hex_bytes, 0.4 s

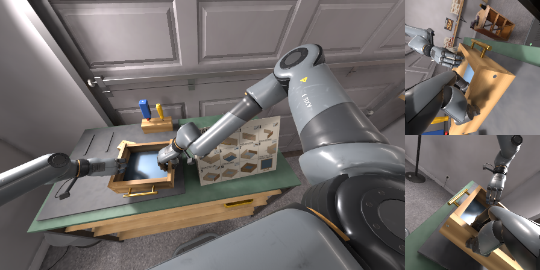R -145 558 295, 1 100 1, -99 1 -14, 9, tips 16 35 123, 25 60 125, 6 60 124, -14 59 118. L -375 565 295, -3 84 54, -100 1 -8, 8, tips 16 -30 123, 24 -54 124, 6 -55 125, -13 -54 121. Base. Camera 687, 0 75 66, 100 0 0

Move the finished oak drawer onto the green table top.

7BA7F87C08008067A5FFF8008008008008008008008008008008008007DB7FE7D17DC80A7BEFFF800800800800800800800800800800800800800800800
